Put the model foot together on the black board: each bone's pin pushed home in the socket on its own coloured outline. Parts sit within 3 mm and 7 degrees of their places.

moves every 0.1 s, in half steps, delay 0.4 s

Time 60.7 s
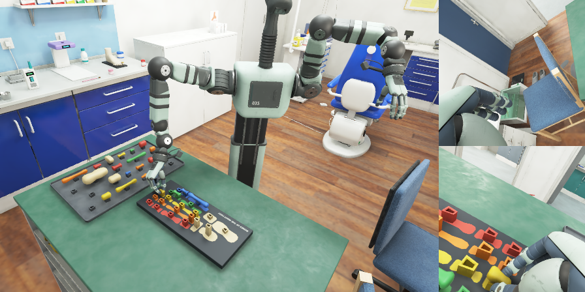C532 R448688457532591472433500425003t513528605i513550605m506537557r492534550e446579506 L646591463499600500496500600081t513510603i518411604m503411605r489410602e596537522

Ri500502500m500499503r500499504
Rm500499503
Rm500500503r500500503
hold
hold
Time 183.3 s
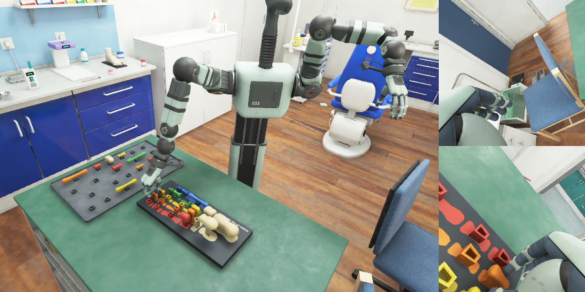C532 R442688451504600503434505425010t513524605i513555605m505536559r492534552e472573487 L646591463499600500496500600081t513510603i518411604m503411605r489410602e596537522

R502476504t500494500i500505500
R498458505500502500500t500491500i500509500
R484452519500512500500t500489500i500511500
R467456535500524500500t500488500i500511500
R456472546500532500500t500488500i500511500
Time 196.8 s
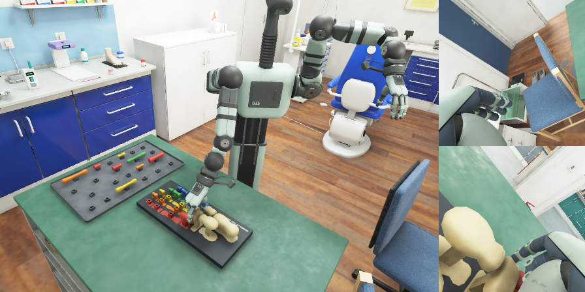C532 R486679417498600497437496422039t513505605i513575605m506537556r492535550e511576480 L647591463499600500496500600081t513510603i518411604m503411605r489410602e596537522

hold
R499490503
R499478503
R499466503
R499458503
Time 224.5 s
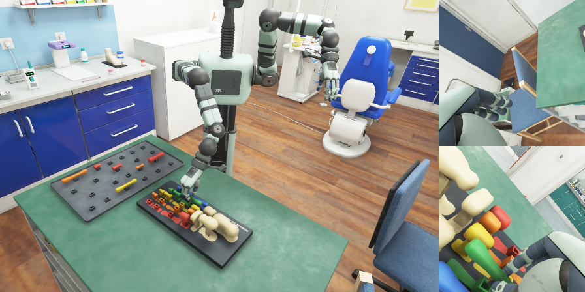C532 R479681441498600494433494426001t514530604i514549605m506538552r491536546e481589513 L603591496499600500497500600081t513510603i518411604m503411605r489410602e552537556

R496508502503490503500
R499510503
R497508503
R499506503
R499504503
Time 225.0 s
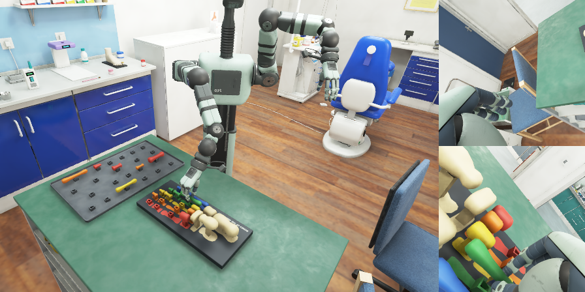C532 R479682441496600496438495422001t514530604i514549605m506538552r491536546e481589513 L603591496499600500497500600081t513510603i518411604m503411605r489410602e552537556

R499502503
R499504503
R499504503
hold
hold
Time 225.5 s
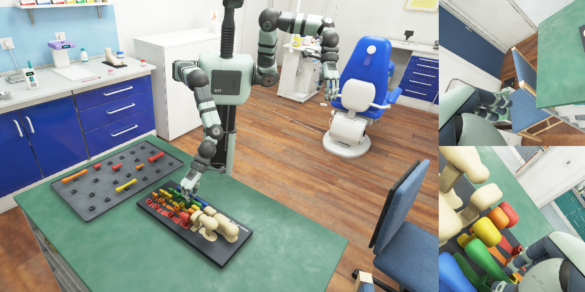C532 R479684441497600496438495422001t514530604i514549605m506538552r491536546e481591513 L603591496499600500497500600081t513510603i518411604m503411605r489410602e552537556

R497504503
R497508503
R499508503
R499504503t500506498i500493497
R499504503t500502499i500498499
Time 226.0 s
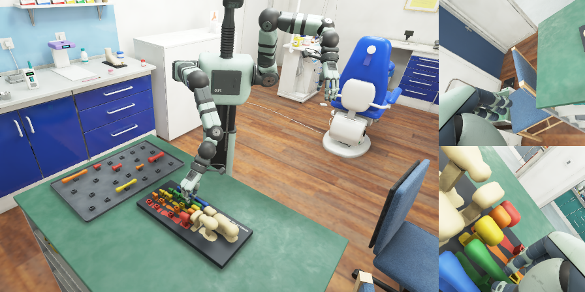C532 R479685441497600496438495422001t514530604i514549605m506538552r491536546e481592513 L603591496499600500497500600081t513510603i518411604m503411605r489410602e552537556

Rt500499500i500501500
hold
Rt500499500i500501500
Ri500501500
Rt500497500i500503500
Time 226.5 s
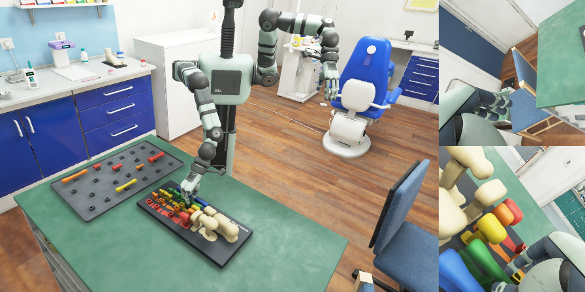C532 R479686441496600496438495422003t513529604i514550605m506538552r491536546e481593512 L603591496499600500497500600081t513510603i518411604m503411605r489410602e552537556

hold
Ri500503500m500499503r500499503
Rt500498500m500499506r500498505
Ri499501500
hold
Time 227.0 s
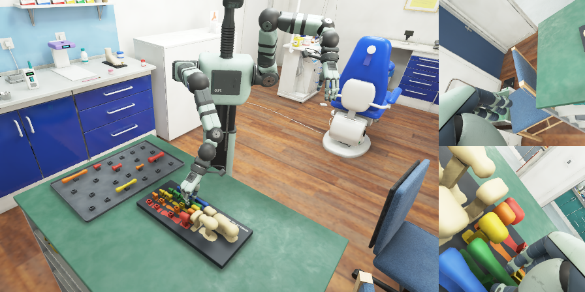C532 R479686441497600496438495422006t513527604i514553605m506538552r491536546e481593512 L603591496499600500497500600081t513510603i518411604m503411605r489410602e552537556

hold
hold
hold
Rt500499501
hold
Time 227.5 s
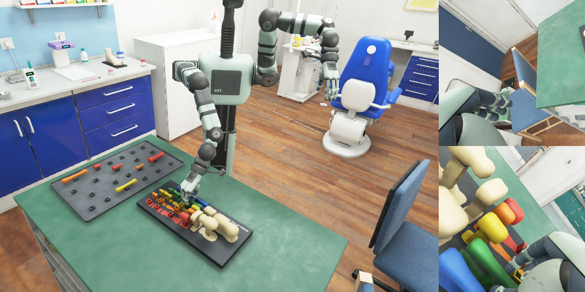C532 R479686441497600496438495422008t513525604i513555605m506537558r491534551e481593512 L603591496499600500497500600081t513510603i518411604m503411605r489410602e552537556

hold
hold
Rt500499500
R500496504
R498478505
R495460504500502500500t500497500i500501500
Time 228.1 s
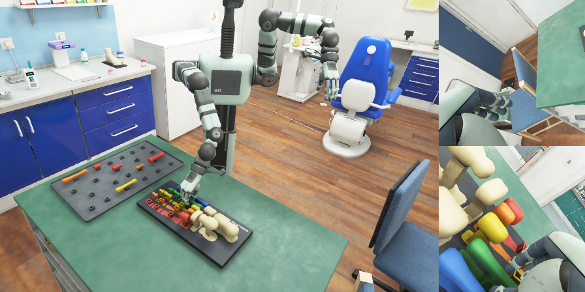C532 R479686441497600496438495422008t513525605i513555605m506537558r491535551e481593512 L603591496499600500497500600081t513510603i518411604m503411605r489410602e552537556

R483450507500512500500t500496500i500503500m499500502r501500502
R473450513500522500500m499499503r501499503
R460460518500528500500r500499503
R448474521502534499500m500500502r500500502
R442486522502536499500
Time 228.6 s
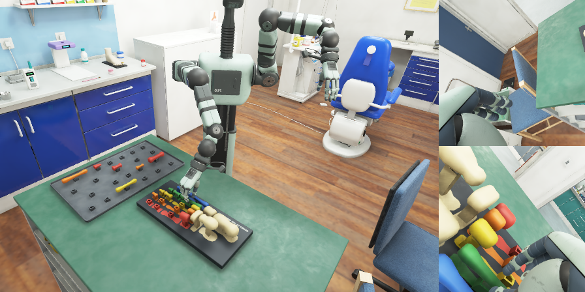C532 R478680441496600496435495424011t513523605i513556605m506537559r491534552e481588513 L603591496499600500497500600081t513510603i518411604m503411605r489410602e552537556

R440494522501536497500m500500501r500500501
R441498524501536497500
R441498524500536500500
R443498523500536500500
R443498523502536499500
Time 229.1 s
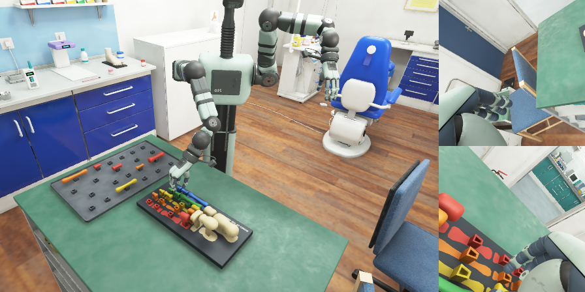C532 R465673446497600498415496447014t513521605i513558605m505537562r492534555e476583513 L603591496499600500497500600081t513510603i518411604m503411605r489410602e552537556

R441498524502538499500
R441500524500536500500
R441500524499536498500
R443500525499536498500
R443498525499536498500
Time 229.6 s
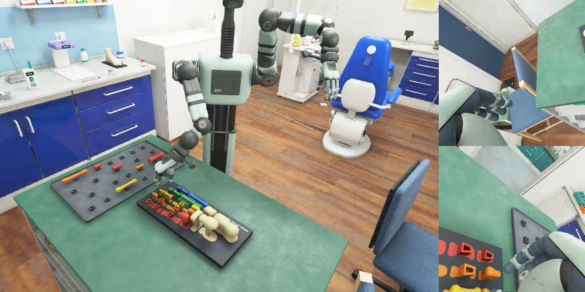C532 R450673452497600500402497478014t513521605i513558605m505536562r492534555e470585511 L603591496499600500497500600081t513510603i518411604m503411605r489410602e552537556

R441498526500536500500
R443498523500536500500
R443500523499536498500
R443498525499536498500
R441500526502536499500
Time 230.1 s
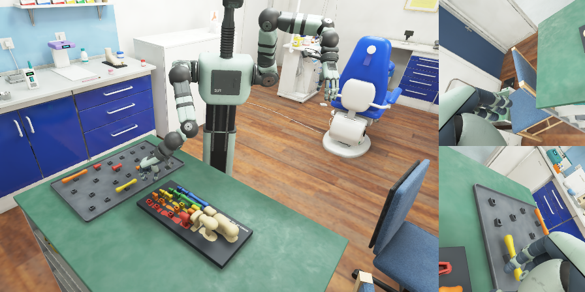C532 R434673458498600500401498512014t513521605i513558605m505536562r492534555e463588510 L603591496499600500497500600081t513510603i518411604m503411605r489410602e552537556

R441502526500536500500
R445506524499536498500
R447516524499536498500
R456526520499534498500
R474534515500524500500
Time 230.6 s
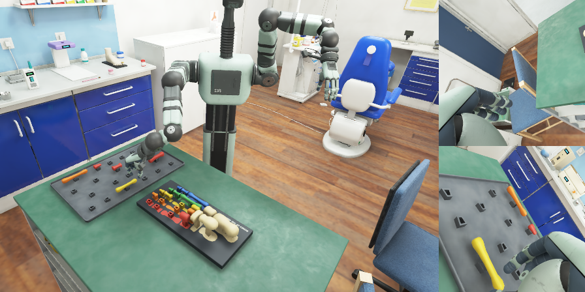C532 R419674463499600500410499544014t513521605i513558605m505536562r492534555e456594509 L603591496499600500497500600081t513510603i518411604m503411605r489410602e552537556

R490534508500512500500
R499522507
hold
hold
hold
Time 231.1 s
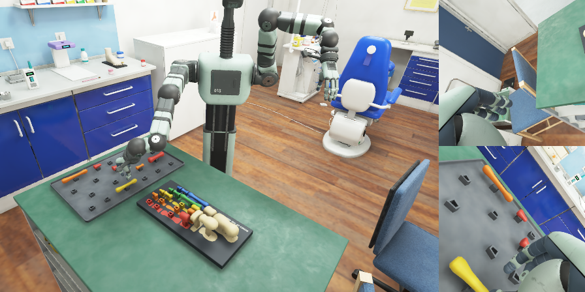C532 R410681467500600500424500565014t513521605i513558605m505536562r492534555e453608508 L602591496499600500497500600081t513510603i518411604m503411605r489410602e552537556

hold
hold
R502498504
hold
R502498506
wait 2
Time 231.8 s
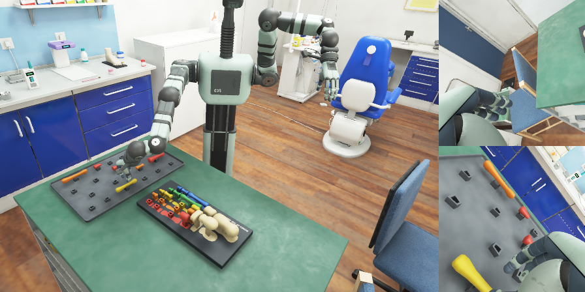C532 R410682467500600500424500565014t513521605i513558605m505536562r492534555e453609508 L602591496499600500497500600081t513510603i518411604m503411605r489410602e552537556

hold
R500510504
R498522505
R498530505
R500530504
R502524504
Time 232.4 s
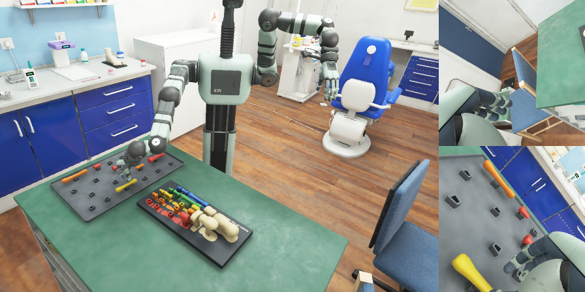C532 R410683467500600500424500565014t513521605i513558605m505536562r492534555e453609508 L602591496499600500497500600081t513510603i518411604m503411605r489410602e552537556

R502516504
R502510504
R502504504
hold
hold
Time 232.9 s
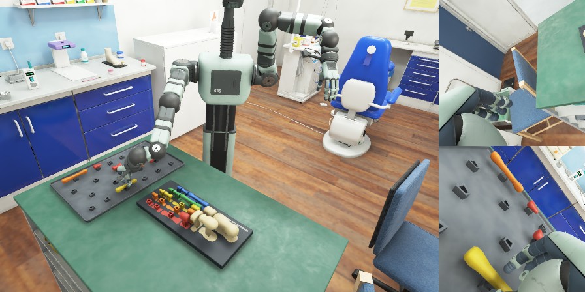C532 R410690467500600501424500565014t513521605i513558605m505536562r492534555e453616509 L602591496499600500497500600081t513510603i518411604m503411605r489410602e552537556

hold
Rt500504500i500497500
Rt500505500i500496500
Rt500505500i500495500
Rt500505500i500495500
Rt500505500i500495500
Rt499505500i500495500
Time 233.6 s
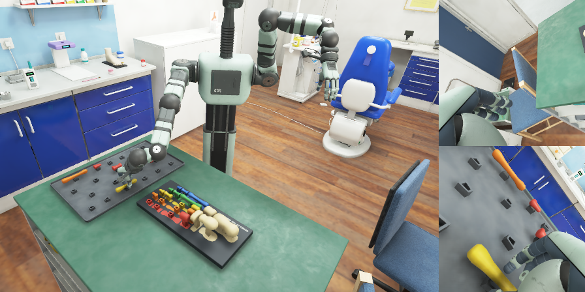C532 R410691467500600500424500565011t513523605i513556605m505536562r492534555e453617509 L602591496499600500497500600081t513510603i518411604m503411605r489410602e552537556

Rt500505500i501495500
Rt500502499i500498499
Rt501506498i501494498m500500499r500500499
Rt501510496i501490496m500500497r500500497
hold
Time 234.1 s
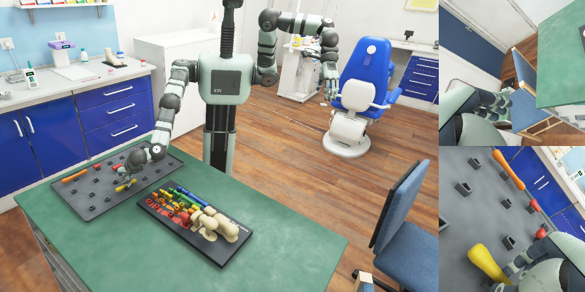C532 R410691467500600500424500565002t513529605i513550606m505536562r492534555e453617509 L602591496499600500497500600081t513510603i518411604m503411605r489410602e552537556

Rt501511497i502490497m500500497
Rm500500497r500500498
Rr500500498
Rm500500497r500500498
R500496504
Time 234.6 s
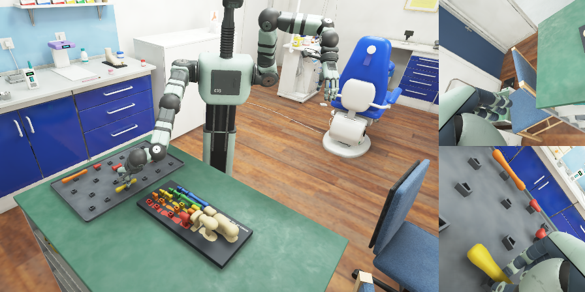C532 R410691467500600500424500565000t513530604i513549605m505537559r492534553e453617509 L602591496499600500497500600081t513510603i518411604m503411605r489410602e552537556

R500490504i501490496m500500498r500500498
R500484506m500500498
R500480506
R502468504501496502500m500501498r500501498
R505452502501488502500
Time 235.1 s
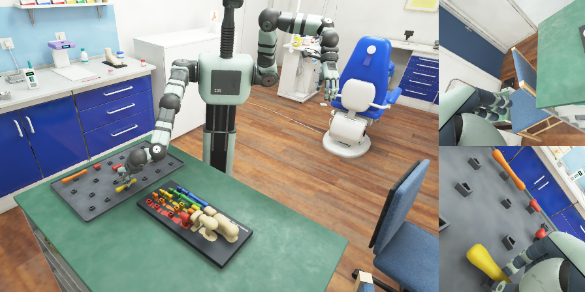C532 R410690467500600500424500565000t513530605i514549606m505537555r492534550e453616509 L602591496499600500497500600081t513510603i518411604m503411605r489410602e552537556

R514442498500480500500
R524442495500470500500
R535450490500464500500r500501499e508420503
R543460484500462500500
R549468482500464500500
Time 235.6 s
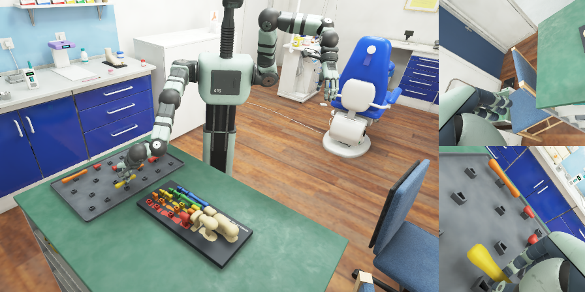C532 R411681466500600500419500558001t513530605i513549605m505538553r492535547e453604508 L602591496499600500497500600081t513510603i518411604m503411605r489410602e552537556

R552476479500464500500
R554482478498462501500
R554486478498462501500
R554488478500464500500
R556492477500464500500
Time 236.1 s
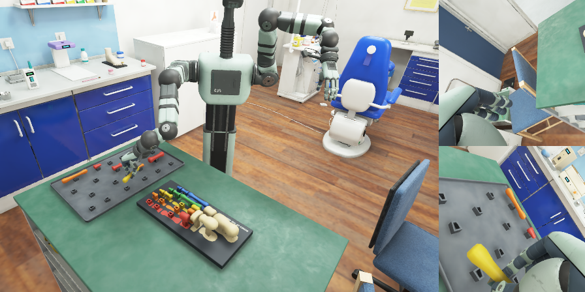C532 R421671462500600500405500532001t513530605i513549605m505538553r492536547e456587510 L603591496499600500497500600081t513510603i518411604m503411605r489410602e552537556

R557496477498462501500
R556498477498462501500
R556498477500462500500
R556498477500462500500
R556498477497464499500
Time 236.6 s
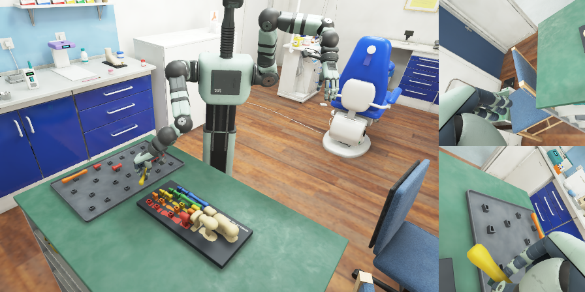C532 R437669455499600500400499494001t513530605i513549605m505538553r492536546e463582511 L603591496499600500497500600081t513510603i518411604m503411605r489410602e552537556

R554498478497464499500
R553498476500462500500
R553500476500462500500
R553502476498464501500
R554508478497464499500
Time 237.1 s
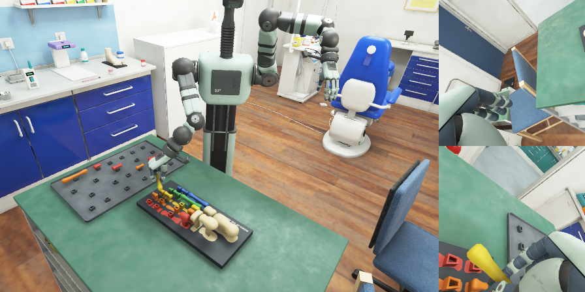C532 R451669448499600499407499463001t513530605i513549605m505538553r492536546e469579513 L603591496499600500497500600081t513510603i518411604m503411605r489410602e552537556

R550518480499462498500
R541530483500462500500
R526540489500470500500
R511542495499484498500
R503532501
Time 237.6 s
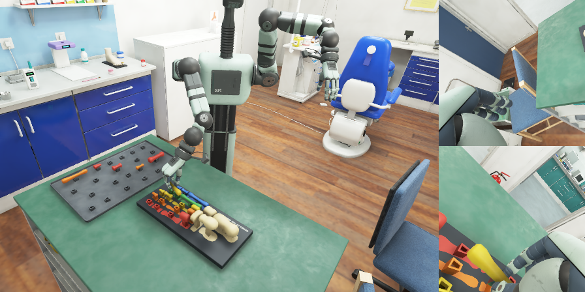C532 R466670441500600498425499434001t513530605i513549605m505538553r492536546e473580513 L603591496499600500497500600081t513510603i518411604m503411605r489410602e552537556

hold
R499502503498500501500
hold
hold
hold
